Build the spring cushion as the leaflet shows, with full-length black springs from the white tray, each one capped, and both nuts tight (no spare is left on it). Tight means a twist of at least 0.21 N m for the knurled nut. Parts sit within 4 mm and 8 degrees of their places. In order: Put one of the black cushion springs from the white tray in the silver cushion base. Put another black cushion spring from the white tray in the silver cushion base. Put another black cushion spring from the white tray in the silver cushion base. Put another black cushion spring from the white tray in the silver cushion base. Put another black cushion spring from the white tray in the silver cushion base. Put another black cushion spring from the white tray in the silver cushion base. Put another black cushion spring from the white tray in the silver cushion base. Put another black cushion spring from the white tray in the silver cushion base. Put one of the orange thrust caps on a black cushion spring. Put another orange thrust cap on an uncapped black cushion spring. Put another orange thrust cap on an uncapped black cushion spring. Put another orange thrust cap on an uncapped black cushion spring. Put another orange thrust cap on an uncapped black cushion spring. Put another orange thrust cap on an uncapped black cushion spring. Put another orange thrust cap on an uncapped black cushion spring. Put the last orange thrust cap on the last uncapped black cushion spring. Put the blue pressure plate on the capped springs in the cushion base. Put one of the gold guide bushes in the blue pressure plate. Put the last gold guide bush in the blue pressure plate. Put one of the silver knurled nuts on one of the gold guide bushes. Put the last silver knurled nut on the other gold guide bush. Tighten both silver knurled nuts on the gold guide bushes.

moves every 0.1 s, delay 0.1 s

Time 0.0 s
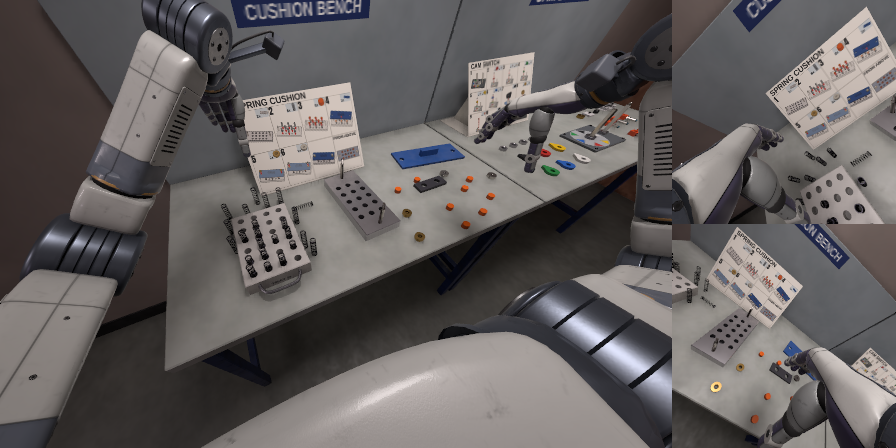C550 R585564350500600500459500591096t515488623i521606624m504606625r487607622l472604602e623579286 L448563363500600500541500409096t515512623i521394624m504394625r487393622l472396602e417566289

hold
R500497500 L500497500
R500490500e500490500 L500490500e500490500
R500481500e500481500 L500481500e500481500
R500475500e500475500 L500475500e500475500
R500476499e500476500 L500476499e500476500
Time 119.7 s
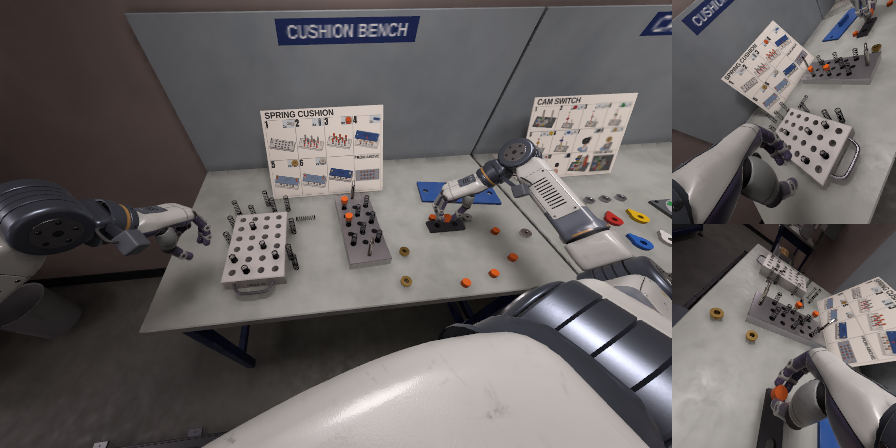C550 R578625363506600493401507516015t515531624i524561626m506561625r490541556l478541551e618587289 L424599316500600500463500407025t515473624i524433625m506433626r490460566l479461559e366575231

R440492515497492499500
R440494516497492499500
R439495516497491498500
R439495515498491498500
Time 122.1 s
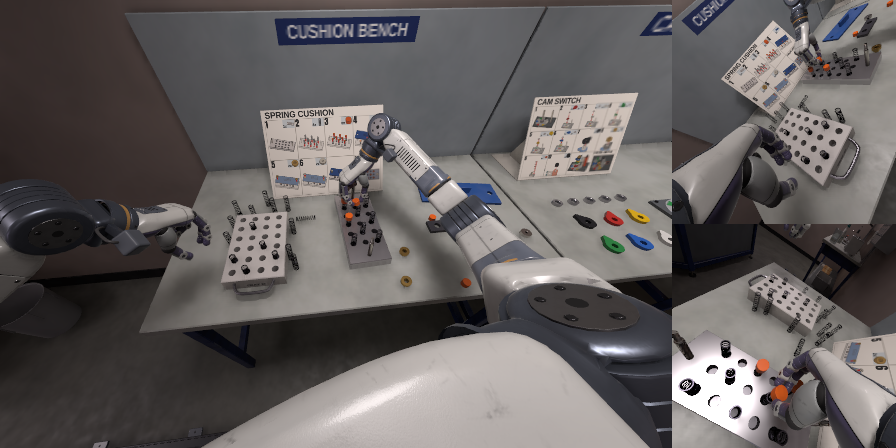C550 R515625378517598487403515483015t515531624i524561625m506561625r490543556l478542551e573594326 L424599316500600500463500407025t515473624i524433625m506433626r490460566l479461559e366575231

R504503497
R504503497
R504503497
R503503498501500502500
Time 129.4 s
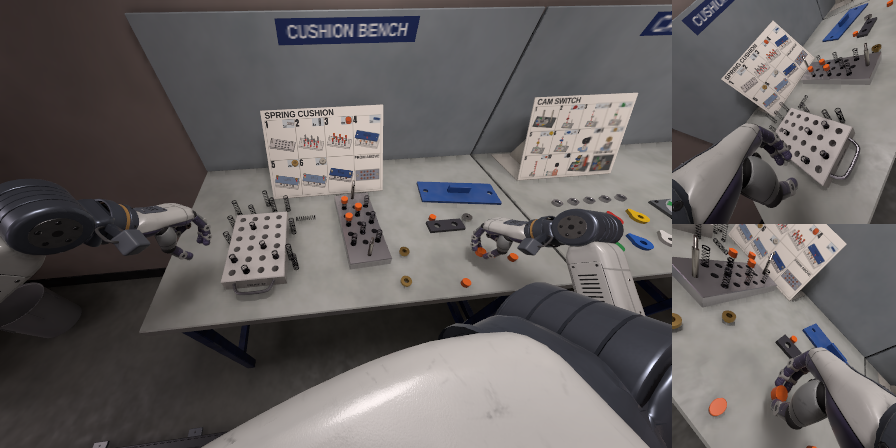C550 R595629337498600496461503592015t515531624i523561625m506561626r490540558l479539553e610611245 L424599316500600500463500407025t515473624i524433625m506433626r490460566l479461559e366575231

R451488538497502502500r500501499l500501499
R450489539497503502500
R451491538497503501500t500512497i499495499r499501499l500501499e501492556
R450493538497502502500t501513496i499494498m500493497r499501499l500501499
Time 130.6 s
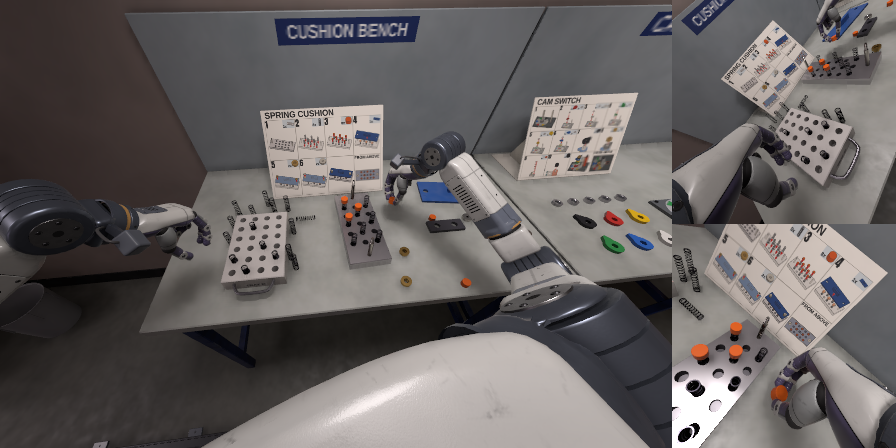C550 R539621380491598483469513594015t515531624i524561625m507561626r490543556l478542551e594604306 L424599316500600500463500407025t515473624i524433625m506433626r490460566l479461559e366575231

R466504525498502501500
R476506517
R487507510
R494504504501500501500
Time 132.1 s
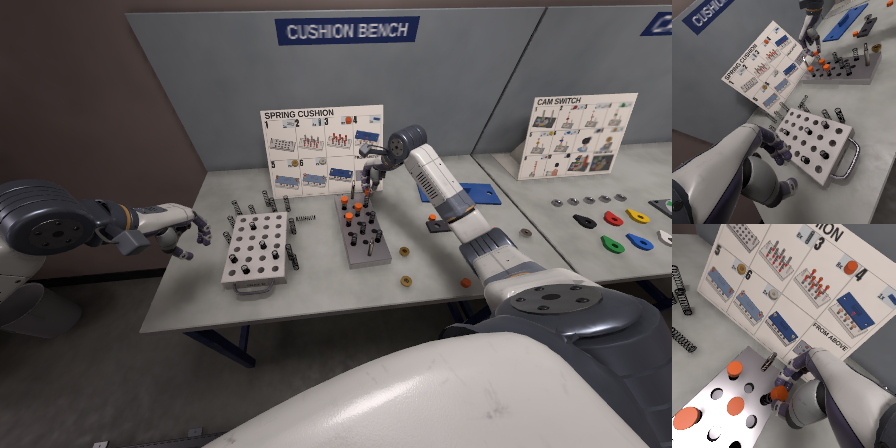C550 R526625390489598481471515594015t515531624i524561625m507561626r490543556l478542551e583605313 L424599316500600500463500407025t515473624i524433625m506433626r490460566l479461559e366575231

R498502496
R498503495
R498503496
R498503496501500499500
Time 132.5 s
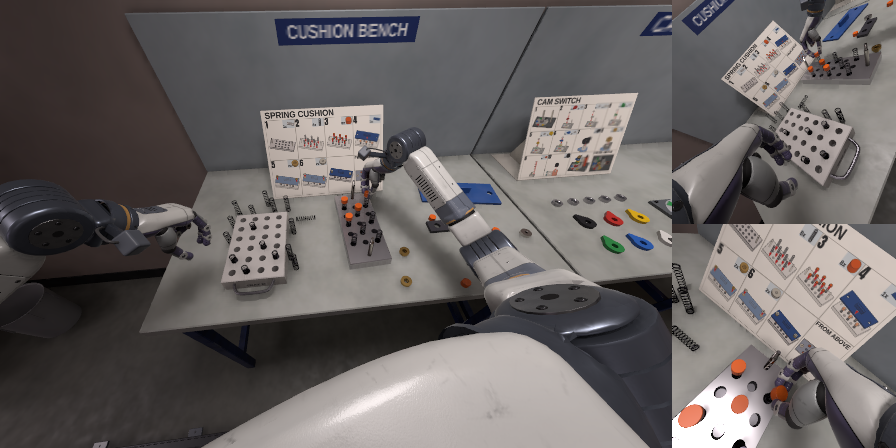C550 R526626388489598481471515594015t515531624i524561625m507561626r490543556l478542551e583606312 L424599316500600500463500407025t515473624i524433625m506433626r490460566l479461559e366575231

R498503498505500497500
R499504499509499495500
R499505499512499493500
R499505498511499494500
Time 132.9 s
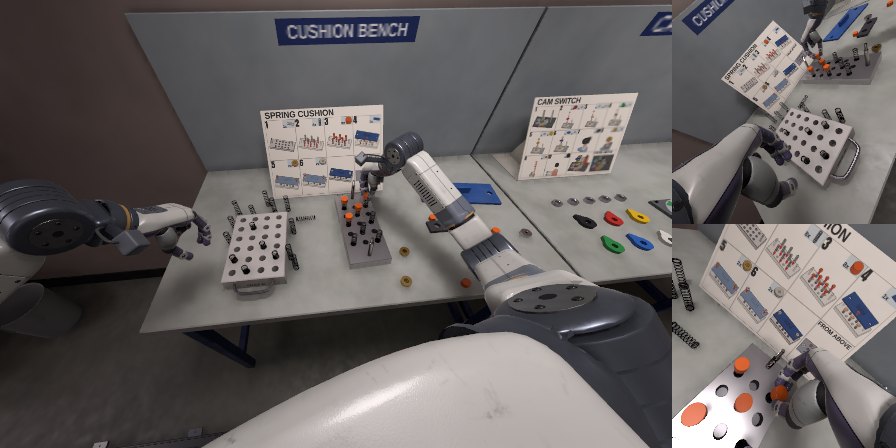C550 R525627388494599489471509595015t515531624i524561625m507561626r490543556l478542551e585607310 L424599316500600500463500407025t515473624i524433625m506433626r490460566l479461559e366575231

R499504498509499495500
R500503499506500497500
R500502500
hold
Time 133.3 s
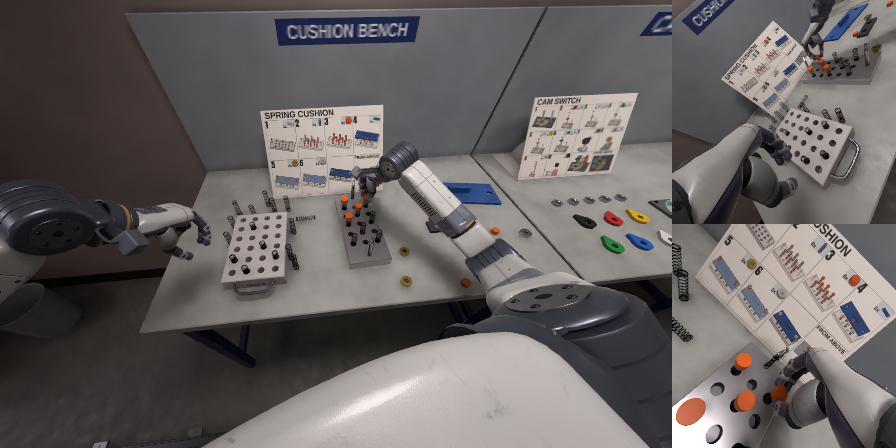C550 R525628388500600500470500596015t515531624i524561625m507561626r490543556l478542551e586608308 L424599316500600500463500407025t515473624i524433625m506433626r490460566l479461559e366575231

hold
hold
hold
R500500500t500507498i499497499m500496498
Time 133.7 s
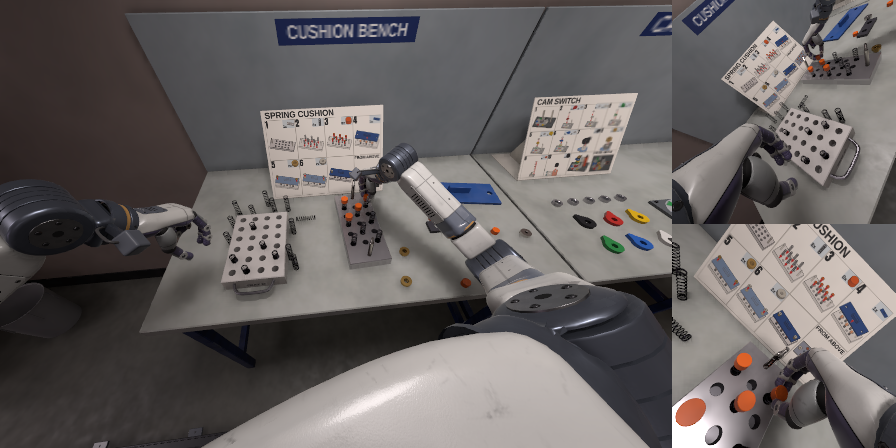C550 R525628388500600500470500596015t515531624i524561625m507561626r490543556l478542551e586608308 L424599316500600500463500407025t515473624i524433625m506433626r490460566l479461559e366575231

Rt499500500i500499500m500499500
R500499500t500498500i500502500m500502500
Rt500496500i500504500m500504500
Rt500494500i500508500m500509500r500499502l500499501
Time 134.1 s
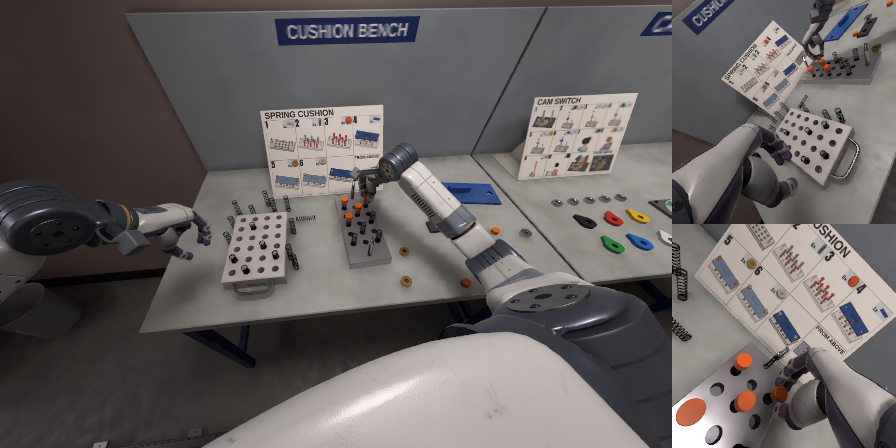C550 R525628388500600500470500596020t515528624i524563625m507563626r490543556l478542551e586608308 L424599316500600500463500407025t515473624i524433625m506433626r490460566l479461559e366575231

Rm500508500r500498506l501498505
Rt500498500i500504500m500504500r500499504l500499503
R500499500r500497504l501499505
R504487498r500498504l501499504
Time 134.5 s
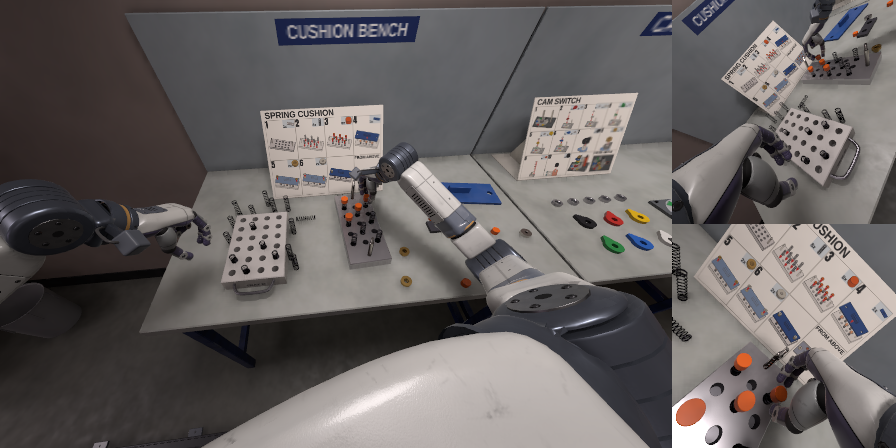C550 R525628388500600500470500596031t515524624i524569625m507570626r490541561l478540555e586608308 L424599316500600500463500407025t515473624i524433625m506433626r490460566l479461559e366575231

R509471496500499500500r500499505
R524467489500497500500l500500502
R540477482500496500500l500500501
R553491476500495500500
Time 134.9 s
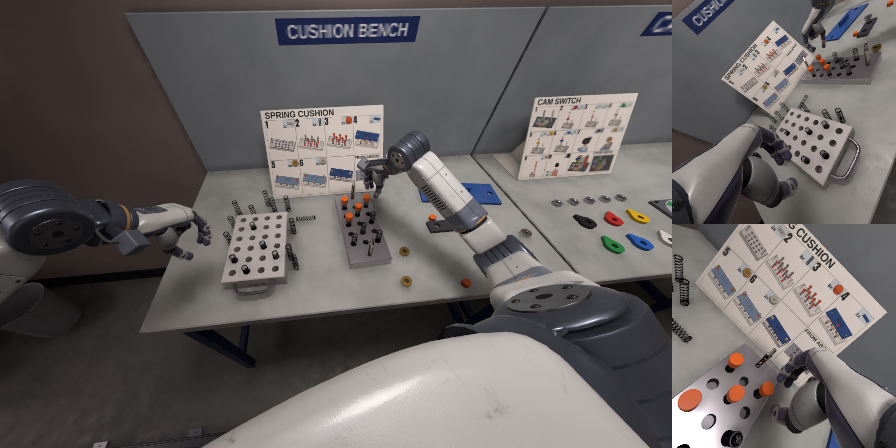C550 R533619384500600500468500595030t515524624i524569625m507570626r490540566l478539559e594604306 L424600316500600500463500407025t515473624i524433625m506433626r490460566l479461559e366575231

R557499474500494500500
R557504474500494500500e544487455
R556506474499494500500e535492453
R555508474499494500500e526500451
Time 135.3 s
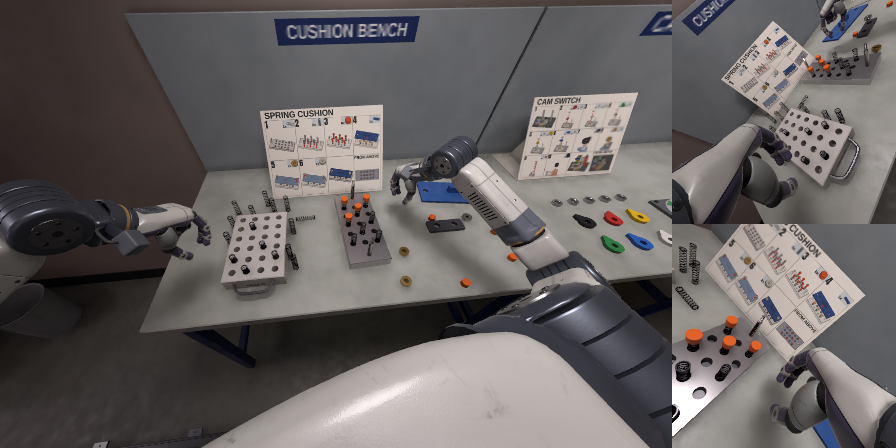C550 R554619374500600500461499592030t515524624i524569625m507570626r490540566l479539559e611599290 L424599316500600500463501407025t515473624i524433625m506433626r490460566l479461559e366575231

R556509474499494500500
R556511474500494500500
R557511474500495499500
R557512474500495499500
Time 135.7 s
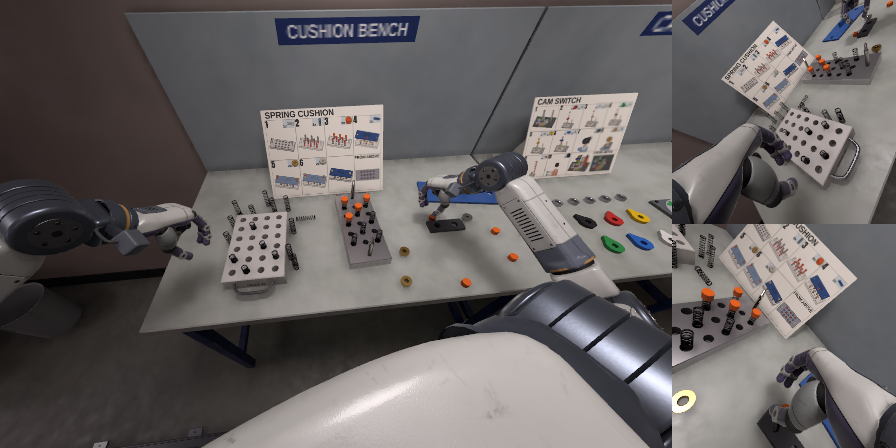C550 R575623364499600501454499589030t515524624i524569625m507570626r490540566l479539559e616602271 L424599316500600500463501407025t515473624i524433625m506433626r490460566l479461559e366575231

R557511475499494499500
R556513475499494500500
R556512475500494500500
R556513474500495500500
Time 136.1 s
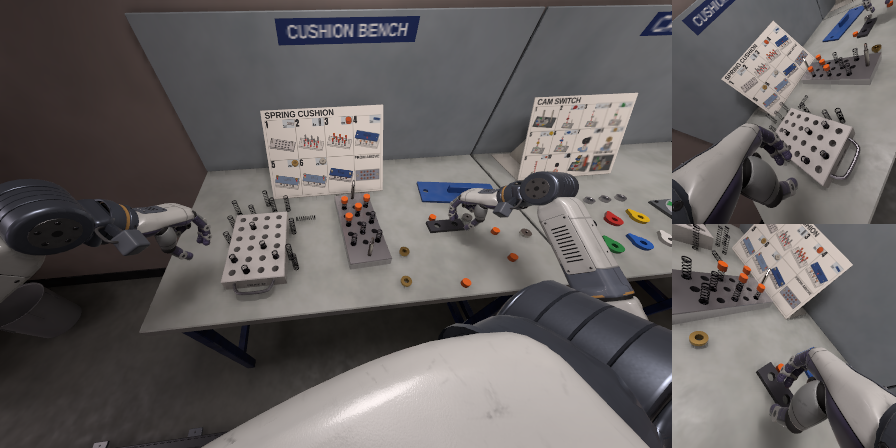C550 R597627354499600500447499585030t515524624i524569625m507570626r490540566l479539559e616604258 L424599316500600500463500407025t515473624i524433625m506433626r490460566l479461559e366575231

R557513474500494499500
R556514474499494499500
R555514475499494499500
R550514477500495500500
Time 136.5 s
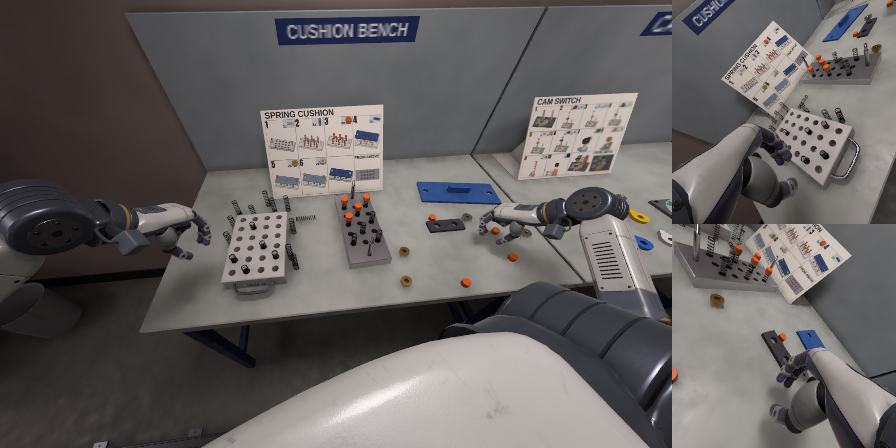C550 R618632344500600500441500581030t515524624i524569625m507570626r490540566l479539559e616604251 L424599316500600500463500407025t515473624i524433625m506433626r490460566l479461559e366575231

R545514480500496500500
R532514485500497500500
R520513491499498499500
R509509496
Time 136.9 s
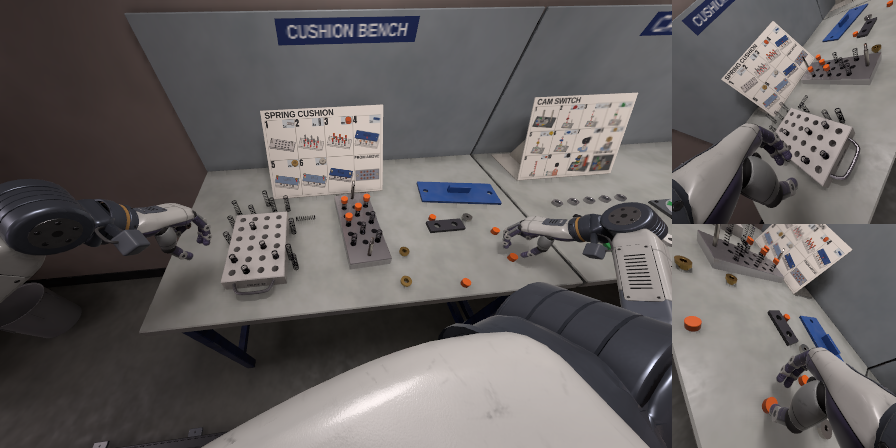C550 R631637338499600501437499578030t515524624i524569625m507570626r490540566l479539559e616603249 L424599316500600500463500407025t515473624i524433625m506433626r490460566l479461559e366575231

hold
hold
R500500500
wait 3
R501505499
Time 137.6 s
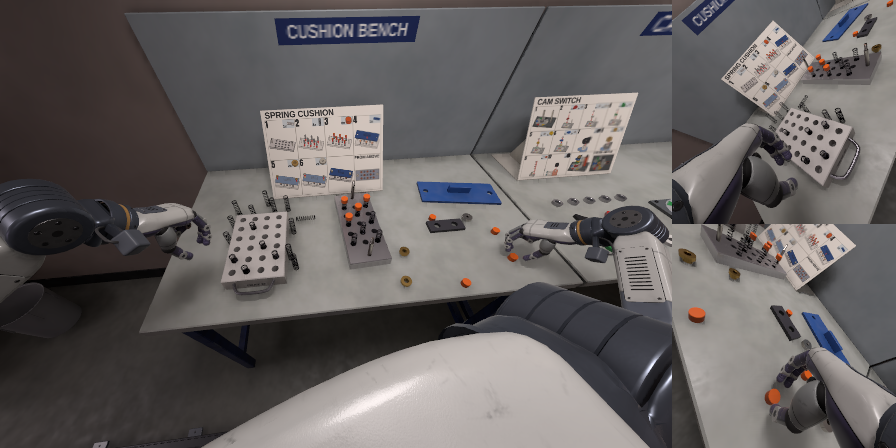C550 R632638338500600500437500578030t515524624i524569625m507570626r490540566l479539559e617603249 L424599316500600500463500407025t515473624i524433625m506433626r490460566l479461559e366575231

R501510499
R501512499
R500511500t500505500i500496500m499494500
R500509500
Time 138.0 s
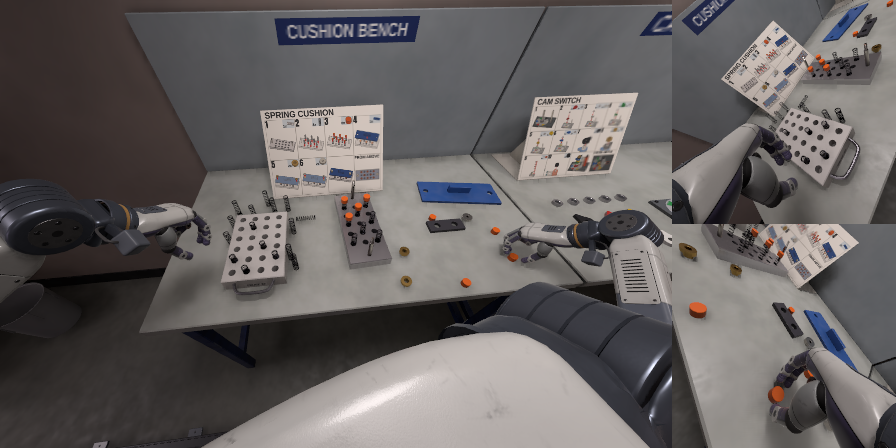C550 R633642338500600500437500578028t515525624i524569625m507568626r490540566l479539559e616604249 L424599316500600500463500407025t515473624i524433625m506433626r490460566l479461559e366575231

R500507500t500505500i500496500m500494499
Rt500505500i500496500m500494499
Rt500504500i500496500m500495500
Rt500499500i500496500m500501500
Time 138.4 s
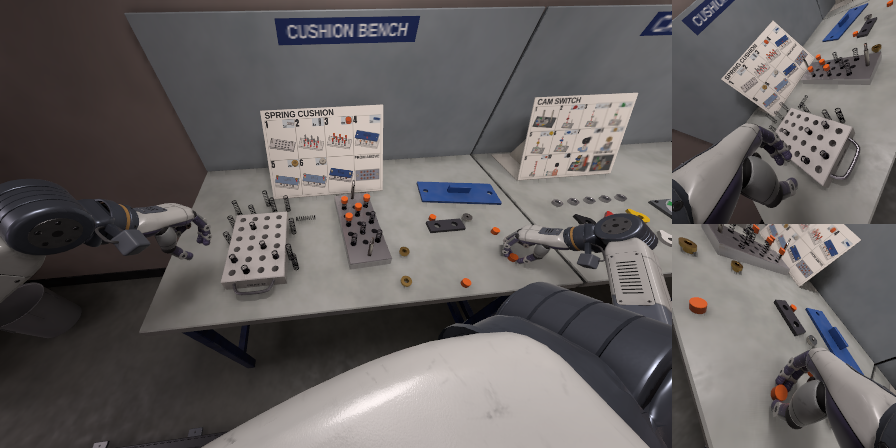C550 R633644338500600500437500578017t515530625i524563625m506562626r490540566l479539559e615604249 L424599316500600500463500407025t515473624i524433625m506433626r490460566l479461559e366575231

Rm500501500
Rt501507498i500499499m500497498
Rt501514497i499497499m500494498r500500497l500500497
Rt501509498i500499499m500496499l501500497
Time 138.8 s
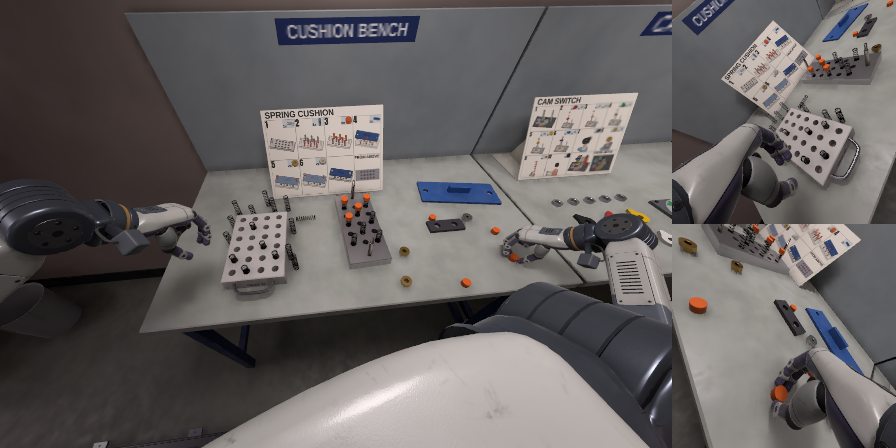C550 R633644338500600500437500578016t515531624i524563625m506561625r490540565l478539559e615604249 L424599316500600500463500407025t515473624i524433625m506433626r490460566l479461559e366575231

Rt501509498i499496499m500495499r500500497
Rt501510498i499495499m500494498r500500497l501501498
Rl501500498
Rt500510497r500500497l500500498
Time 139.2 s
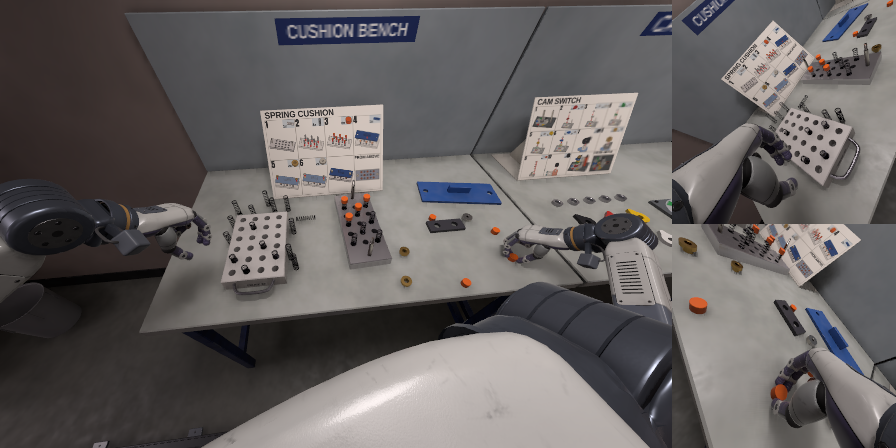C550 R633644338500600500437500578015t515531625i524563625m507561625r490540561l479540555e615604249 L424599316500600500463500407025t515473624i524433625m506433626r490460566l479461559e366575231

Rr500500497l500500498
hold
Rr500501498l500501498
R499498500
R494484500500499500500
